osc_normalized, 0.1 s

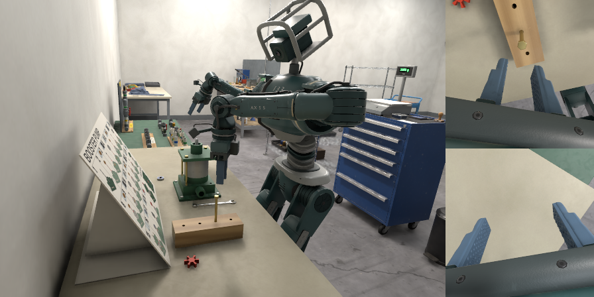R 316 -516 254, 35 -35 -87, -71 -71 0, 79. L 403 289 199, 0 0 -100, -49 -87 0, 31. Base. Camera 638 1021 523, -29 -91 -29, -95 29 4

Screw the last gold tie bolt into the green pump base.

[0.000, 0.000, 0.000, 0.000, 0.000, 0.000, -0.44, 0.008, -0.004, -0.028, 0.000, 0.000, 0.000, 0.44, 0.000, 0.000, 0.000]
